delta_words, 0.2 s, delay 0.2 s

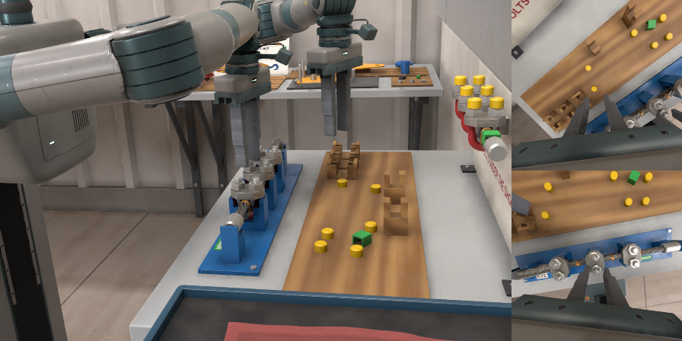R -36 343 1078, 0 100 -1, -51 -1 -86, 32. L 148 316 1162, 1 100 0, -67 0 -75, 35. Camera 447, -2 33 95, 100 6 0

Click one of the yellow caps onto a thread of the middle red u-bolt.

R right 32 up 26 near 90 cw 8 L right 0
